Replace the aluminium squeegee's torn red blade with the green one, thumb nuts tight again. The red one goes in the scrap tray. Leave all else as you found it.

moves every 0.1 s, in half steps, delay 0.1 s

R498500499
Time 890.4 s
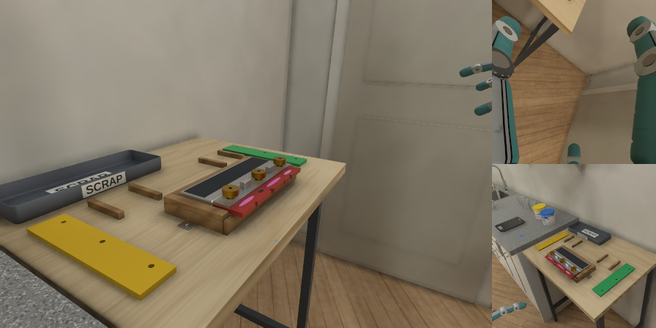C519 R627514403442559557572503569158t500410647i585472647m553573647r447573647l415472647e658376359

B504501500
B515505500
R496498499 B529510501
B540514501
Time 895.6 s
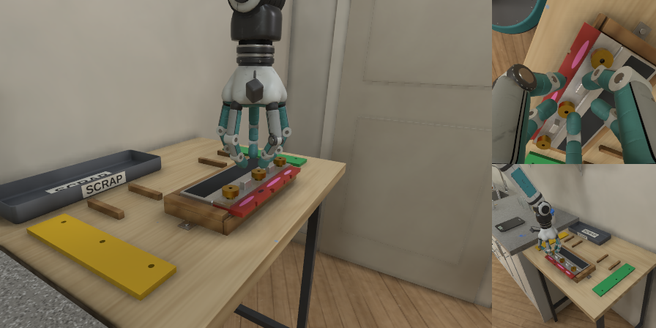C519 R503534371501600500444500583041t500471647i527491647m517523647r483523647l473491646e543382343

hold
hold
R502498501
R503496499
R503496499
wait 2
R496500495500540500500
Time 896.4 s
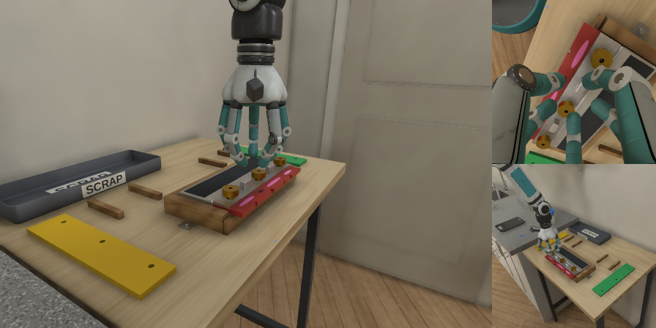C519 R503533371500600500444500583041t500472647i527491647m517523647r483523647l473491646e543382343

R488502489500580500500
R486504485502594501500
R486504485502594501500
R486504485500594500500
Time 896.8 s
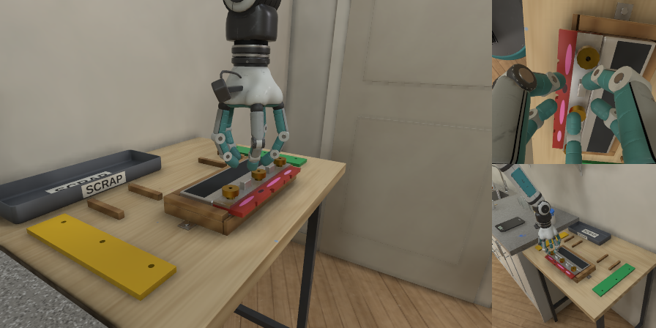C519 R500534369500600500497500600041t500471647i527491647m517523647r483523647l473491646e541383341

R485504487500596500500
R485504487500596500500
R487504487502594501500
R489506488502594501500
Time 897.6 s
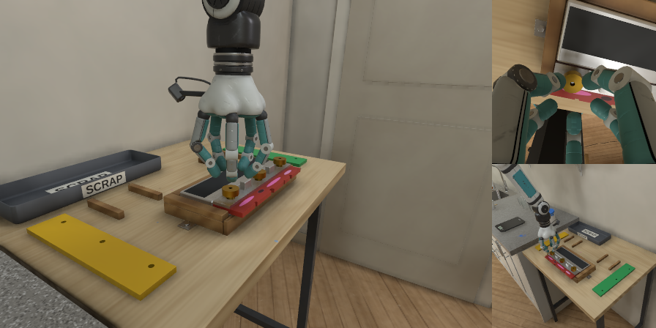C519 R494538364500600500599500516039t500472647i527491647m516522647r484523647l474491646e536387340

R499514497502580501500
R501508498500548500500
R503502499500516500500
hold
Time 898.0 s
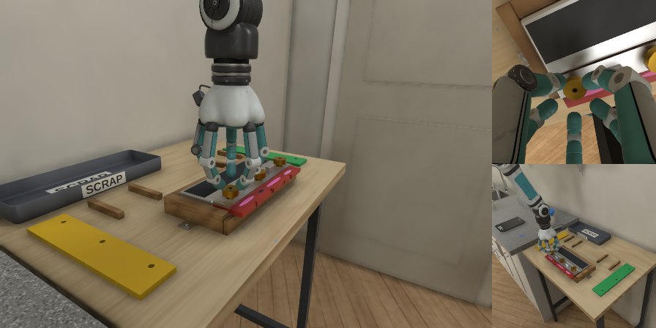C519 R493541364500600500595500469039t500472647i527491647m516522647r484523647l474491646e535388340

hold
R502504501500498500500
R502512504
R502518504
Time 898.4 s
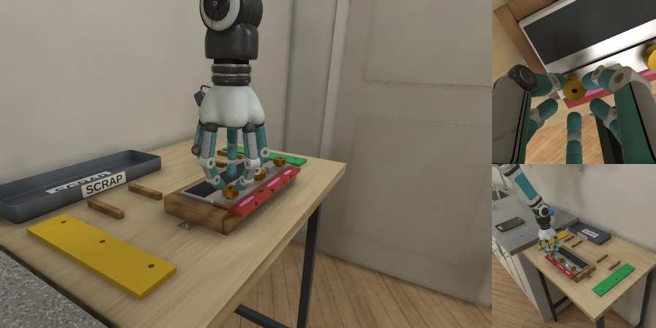C519 R494542364500600500595500469039t500472647i527491647m516522647r484523647l474491646e534389341

R502518501t500502500i498501500m499498500r501498500l501500500
R503514499t500505500i495502500m497495500r503496500l504501500
R503508499r503496500
R503504499t500505500i495502500m496495500r503496500l504502500
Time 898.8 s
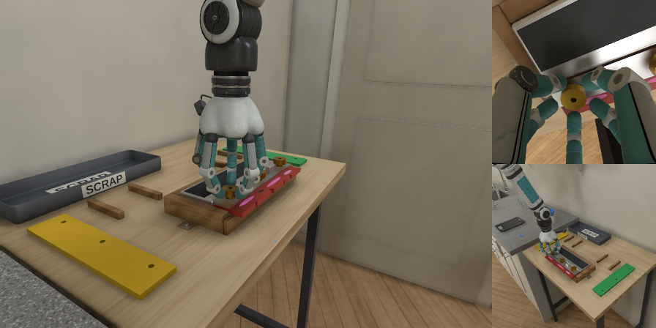C519 R494545364500600500595500470033t500476647i524492647m514519647r486520647l476492646e533392342

Rt500504500i495501500r503496500l504502500
Rt500501500i499500500m499499499r501499500l502501500
R503498499500492500500t500505497i493502496m494493495r504494496l507502496
R503498499500454500500t500509495i487504492m491487491r508489492l513504493
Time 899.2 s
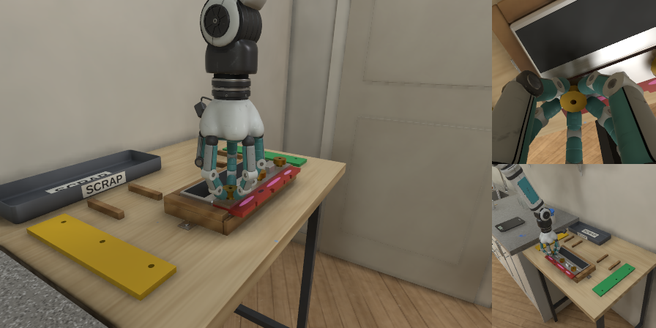C519 R494546364500600500595500470026t500478647i520493647m513517647r488517647l479493647e533392342

R502498501500416500500t500511494i486505492m490486491r509488492l514505492
R500496500500400500500t500512493i483505490m489484489r510487490l517507490
R501496498499396502500t500516491i479506487m486481486r513483487l521508487
R503496499499394502500t500517490i478506485m485479484r514481485l522509485
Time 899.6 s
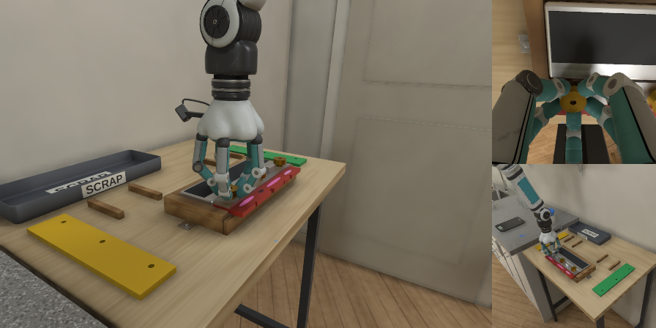C519 R493546364500600500595500531023t500480645i518495645m511515646r489515645l480493645e533392342

R503496499500394500500t500516491i478506486r514482486
R502496501500396500500i478505486
R502496501500396500500
R502496501500394500500
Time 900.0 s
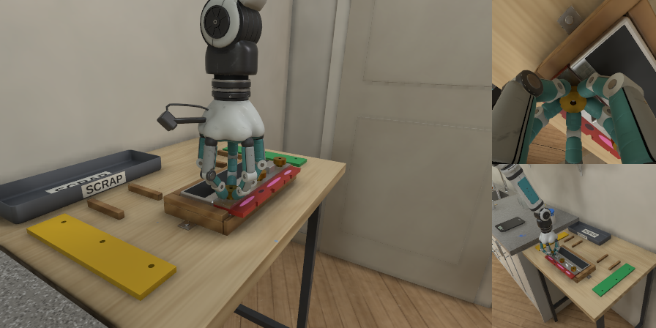C519 R494546364500600500544500590022t500480645i518495645m511515646r489515645l481493645e533392342

R503496499500394500500
R503496499500396500500
R502496501500396500500
R502496501500394500500
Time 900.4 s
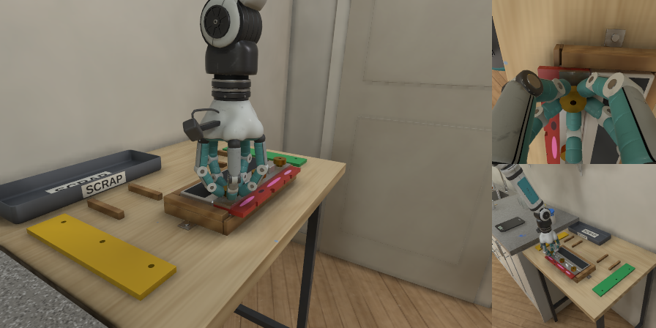C519 R493546364500600501467500594022t500480645i518495645m511515646r489515645l481493645e533392342

R502496501500394500500
R502496501498396499500
R502496501498396499500
R502496501500394500500i478504487l522510486
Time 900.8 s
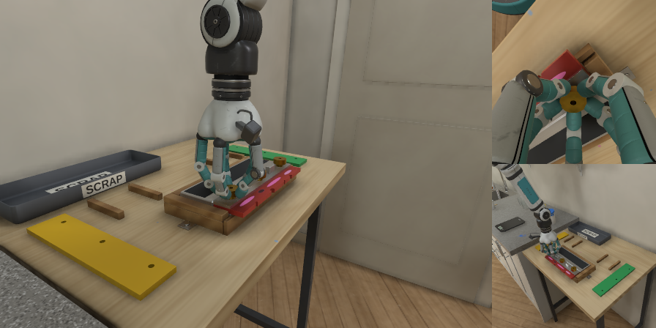C519 R493546364500600500409500542022t500480645i518495645m511515646r489515645l481493645e533392342

R503496499500394500500
R503496499500396500500
R502496501500396500500
R502496501500394500500
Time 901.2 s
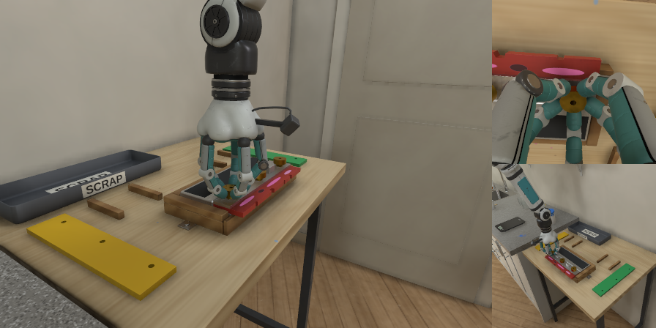C519 R493546364500600500403500474022t500480645i518494645m512515646r489515645l481493645e533392342

R502496501500394500500
R503496499500396500500
R503496499500396500500
R502496501500396500500
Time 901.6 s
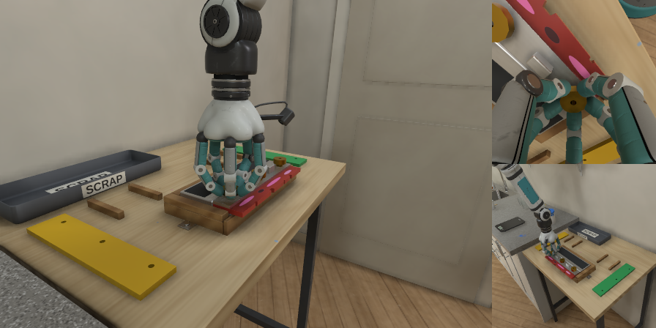C519 R494546364500600500460500408022t500480645i518494645m512515646r489515645l481493645e533392342

R502496501499394502500
R503496499499394502500t500515491i480504488m486482486r513484488l520509487
R503496499500396500500t500507497i490502496m493492495r506493496l510504495
R501496498500396500500t500499500i500500501m500500501r500500501l501500500
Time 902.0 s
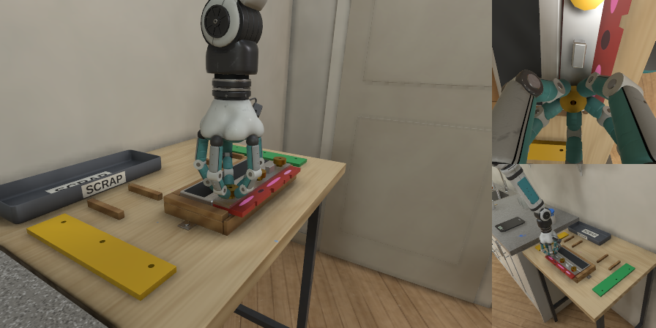C519 R494546364500600500537500407022t500480645i518494645m512515646r489515645l481493645e533392342

R501496498500422500500i501500500m501500500r500501500l499500500
R503498499500466500500m500500499r500500499
R503498499500492500500t500500499i500499499m500500499r500501499l499500499
Rt500499499i501499499m501501499r499501499l498500499
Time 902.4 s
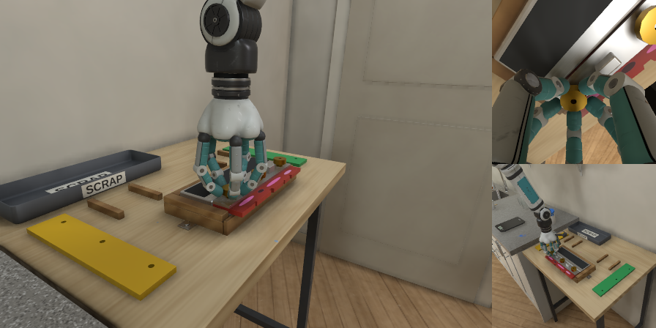C519 R494546364500600500574500433026t500478646i520494646m513516646r488517646l479492646e533392342

Rt500497499i502499499m501502499r498502499l497500499
R501498498500508500500i502499499r499502500l498500500
R503498499500544500500t500499500i501499500m501501500l500500501
R502500501500582500500t500499501i502499501m502503501r499502501l500500501
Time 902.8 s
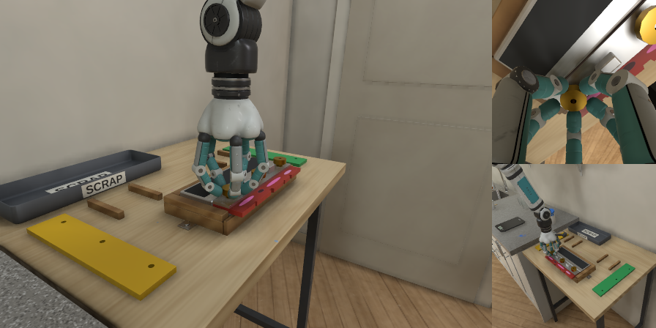C519 R493545364500600500570500428030t500476645i522493645m514518645r487519645l476492645e533392342

R502500501500600500500i502499501r498502501l499500501
R503498499500604500500t500498501i502499501m501503501r498502501
R503498499502604501500
R502498501502604501500t500499501r499501501
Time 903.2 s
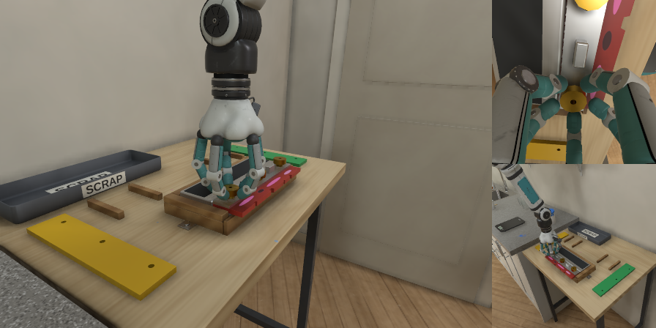C519 R494546364500600500512500401034t500475646i524492646m515520646r485520646l476492646e533392342

R501498498500604500500
R501498498500604500500
R502498501500604500500
R502498501500606500500i501500500
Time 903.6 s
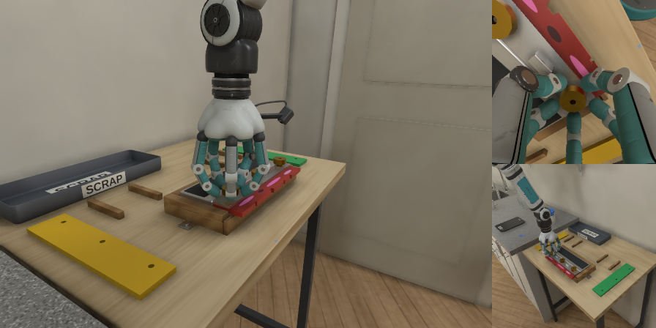C519 R494546364500600500430500428036t500474647i524492646m515521646r484521647l476492646e533392342

R503498499500606500500
R503498499500604500500
R503498499500604500500
R502498501500604500500
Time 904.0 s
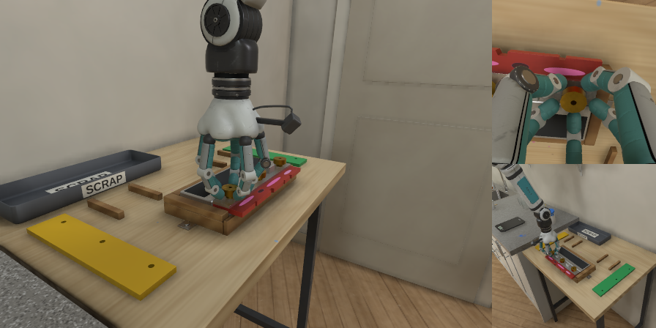C519 R494545364500600500400500500036t500474647i525492646m515521646r484521647l476492646e533392342

R502500501500604500500
R503500499500606500500
R501498498500606500500
R501498498502604501500
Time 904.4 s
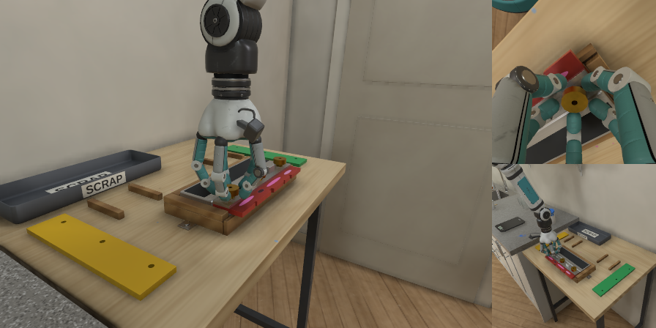C519 R494546364500600500430500571036t500474647i525492646m515521646r484521647l476492646e533392342

R502498501502604501500
R502498501500604500500
R502498501500604500500
R503498499500606500500
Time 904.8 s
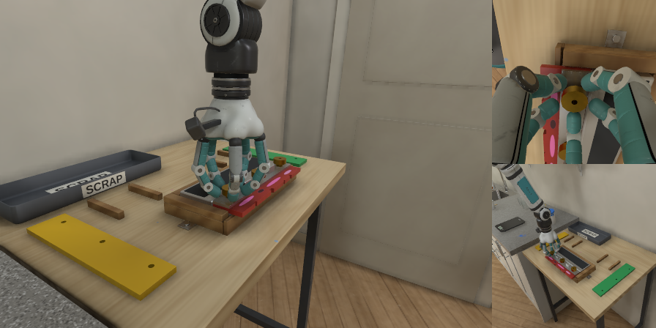C519 R493545364500600500502500600036t500474647i525492646m515521646r484521647l476492646e533392342

R503498499500606500500
R503498499500604500500
R503498499502604501500
R503498499502604501500
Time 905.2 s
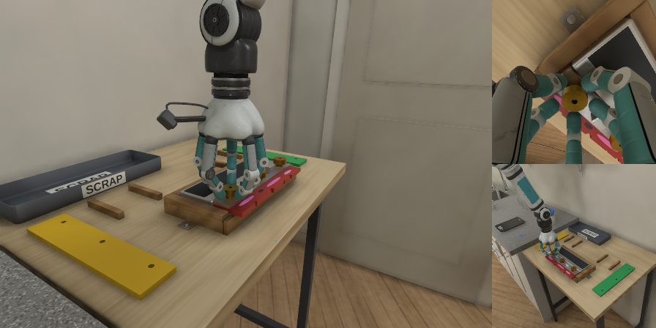C519 R494545364500600500573500569036t500474647i525492646m515521646r484521647l476492646e533392342

R501498498500604500500t500501500
R500500500500606500500t500505500i497501500m498497500r503496500l503501500
R502500501500606500500t500505500i496501500m497496500
R503498499500578500500t500505500r503496500l504501500
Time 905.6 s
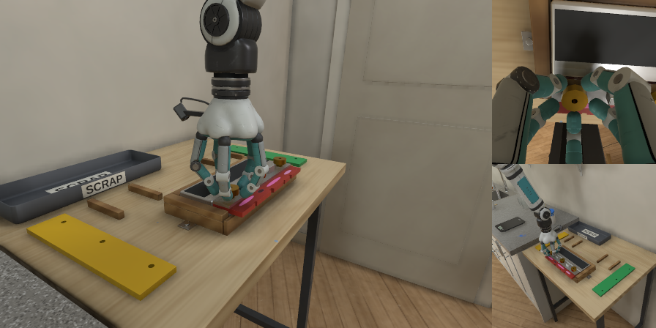C519 R493546364500600500600500496032t500476647i524492646m514520647r485520647l477492646e533392342

R503498499500536500500t500503500i496501500m498497500r502497500l504501500
R503498499500482500500t500502499i499500499m499498499r502498499l501500499
R503498499500430500500t500507496i493502496m495493495r505493495l507502496
R503498499500402500500t500512494i487504493m492488492r509488492l512504493
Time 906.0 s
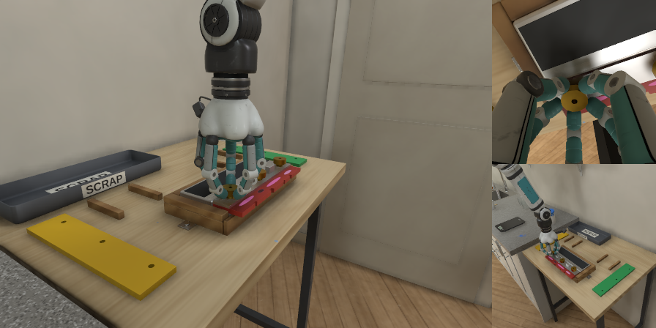C519 R493545364500600500599500485026t500478647i521493646m512518647r488517647l480493646e533392342

R502498501500396500500t500513493i485505492m491485491r510487491l515506492
R502496501499396502500r509488492l513505492
R502496501499394502500l513505493
R500496500500394500500r508488492
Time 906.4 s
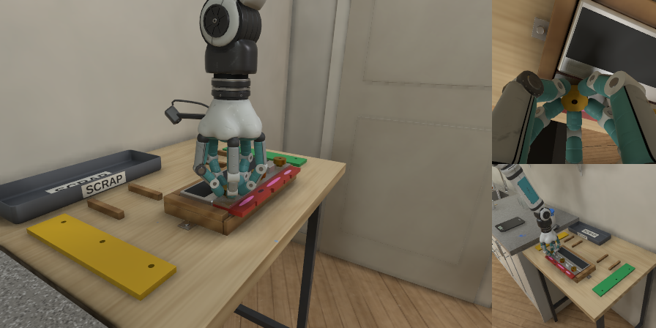C519 R494546364500600500580500559023t500480646i520494645m511517645r489515645l482493645e533392342

R501496498500396500500m493485491
R501496498500396500500
R503496499499394502500
R503496499499394502500
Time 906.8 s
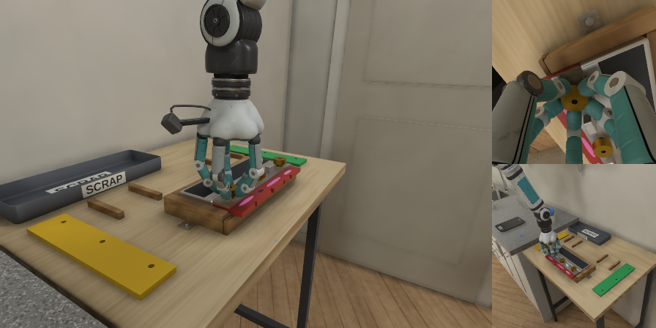C519 R494546364500600500524500597023t500480646i519494645m511517646r489515645l482494645e533392342

R503496499500396500500i486503493l512506493
R501496498500396500500
R501496498500394500500
R503496499500394500500
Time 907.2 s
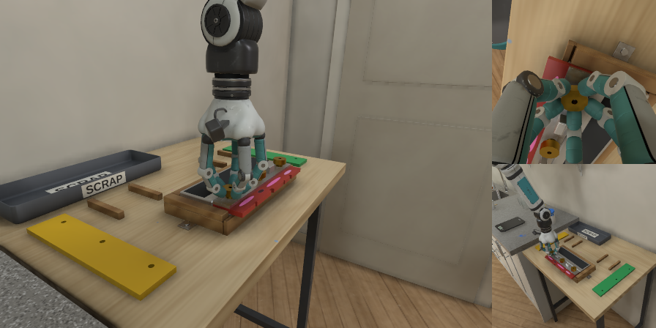C519 R494546364500600500439500579023t500480646i519494645m511517645r489515645l482494645e533392342

R503496499500396500500m494484491
R503496499500396500500
R501496498500394500500
R503496499500394500500
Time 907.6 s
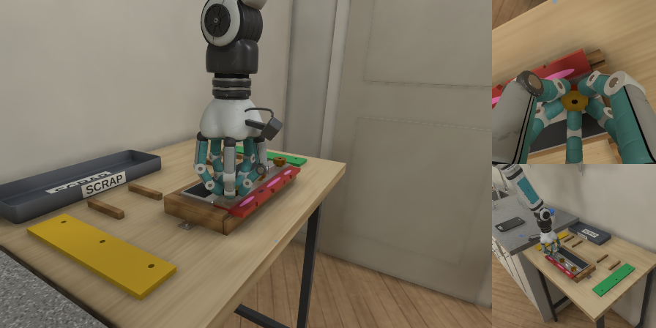C519 R494546364500600500402500521023t500480646i519494645m511517646r490515645l482494645e533392342

R503496499500396500500
R503496499500396500500
R503496499500396500500
R503496499500394500500
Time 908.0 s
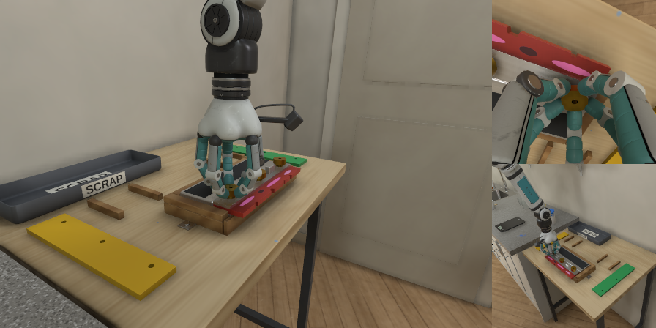C519 R493546364500600500416500445023t500480646i519494645m511517646r490515645l482494645e533392342

R504496501500394500500
R503496502500396500500
R503496502500396500500i486504492m494484491r507487493
R502496501500394500500
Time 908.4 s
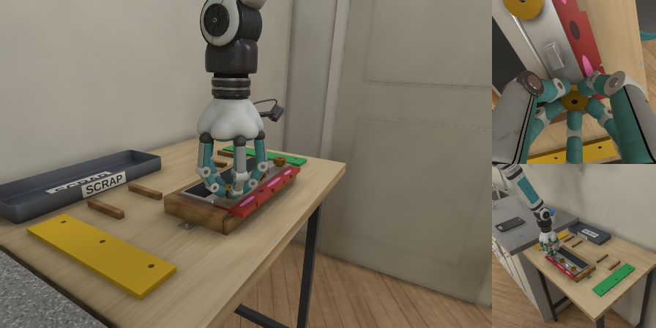C519 R493546364500600500490500400023t500480646i519494645m511517646r490515645l482494645e533392342

R502496501500394500500t500507497i491503496m496490495r504492496l507503496
R502496501500396500500t500501499i498500499m499498499r501499499l501501499
R502498501500408500500t500499500i501500500m500501500r500501500l499500500
R502498501500448500500m501500500
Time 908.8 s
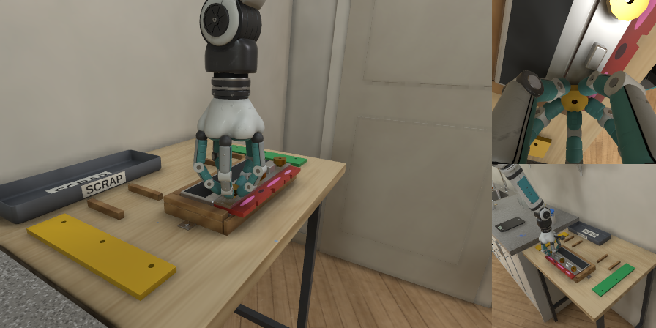C519 R494545364501600500557500418024t500479646i520494645m511517646r489516646l481494645e533392342

R502498501500484500500t500499500i501499500m501500500r500500499
Rr500501500l499500500
Rt500497500i503498500m503501500r499502500l497499500
Ri502499500m503501499r499502499
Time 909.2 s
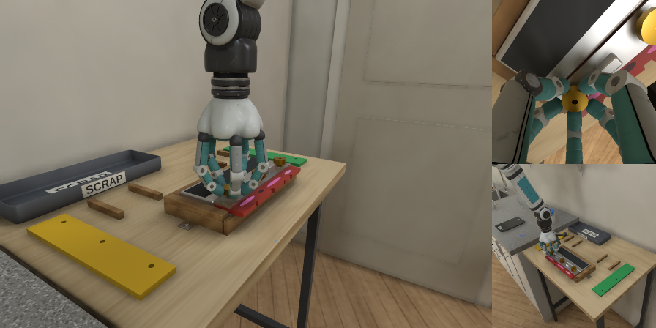C519 R494545364501600500574499433028t500478646i521493645m512519646r488518646l480493645e533392342

hold
R503498499499530502500t500498500m501501500r499502500
R503498499500572500500i501500501r498502501l499500501
R503498499500596500500m501501501l498500501
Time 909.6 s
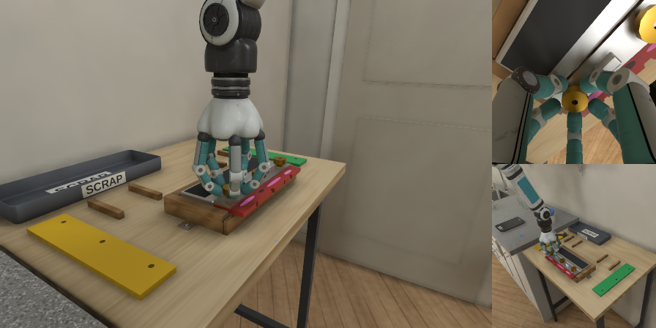C519 R493545364500600500568500427032t500475646i523492645m515520645r487519645l478492645e533392342

R501498498502604501500t500499500i501500501
R503498499500606500500r499501501
R502498501500604500500i501500500r499501501l499499501
R502498501500604500500
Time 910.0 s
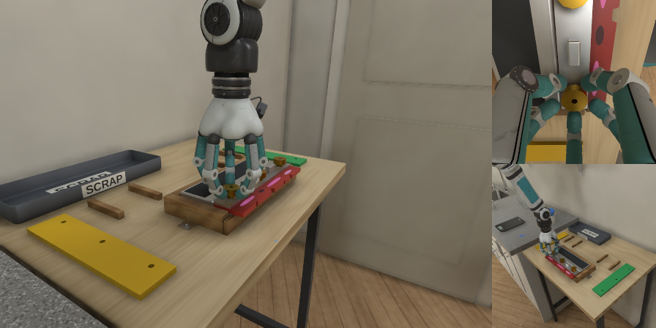C519 R494545364500600500488500401036t500474646i524492647m515521646r485521646l476492646e533392342

R503500499500604500500
R503500499500606500500
R503498499500606500500
R500498500500604500500
